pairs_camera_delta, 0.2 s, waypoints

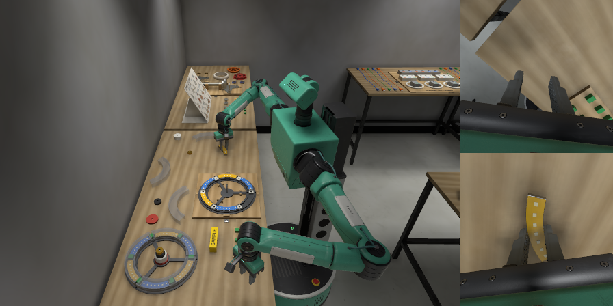R -37 -31 1914, 1 82 58, -93 23 -30, 23. L 61 432 1074, 0 82 58, -60 -46 65, 39. Base. Camera 1104, -1 -82 -58

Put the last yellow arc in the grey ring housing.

R: position x=+0 y=-9 z=-7 grip=-23 | L: position x=+0 y=+0 z=+0 | base forward=+0 left=+0 turn_left=+0.0
